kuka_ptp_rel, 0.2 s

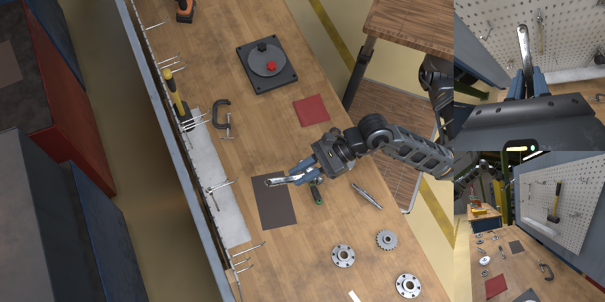R joints -22 106 57 87 102 68 -28, 923 -300 671, 63 -61 -48, -69 -72 0, 21. Torso joints 423. Camera 1337 -249 1795, -34 -20 -92, -41 91 -5

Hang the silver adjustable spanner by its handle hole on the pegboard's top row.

PTP_REL {A1 1.20, A2 0.57, A3 -0.45, A4 -4.89, A5 -1.03, A6 -1.01, A7 4.47}
GRIP(0.0)
